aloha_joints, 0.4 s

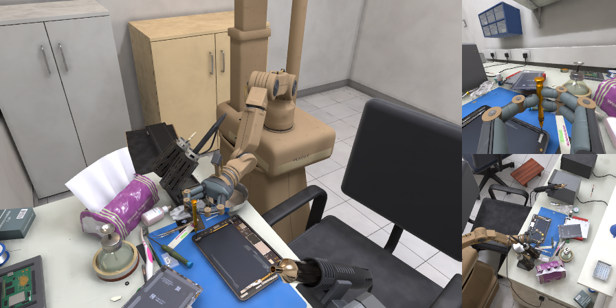R joints 51 62 83 26 -65 103, 404 -477 844, 52 -85 1, -85 -52 -1, 2, tips 0 -7 107, 10 9 110, -10 9 110. Torso joints 274. Camera 892 -659 1337, -73 40 -55, 49 87 0
[0.898, 1.083, 1.442, 0.456, -1.139, 1.801, 0.02, 0.000, -0.007, 0.107, 0.010, 0.009, 0.110, -0.010, 0.009, 0.110, 0.274]

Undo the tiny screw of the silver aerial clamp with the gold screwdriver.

[0.993, 1.085, 1.439, 0.157, -1.134, 1.970, 0.00, 0.000, 0.008, 0.089, 0.010, -0.002, 0.105, -0.010, -0.004, 0.104, 0.274]
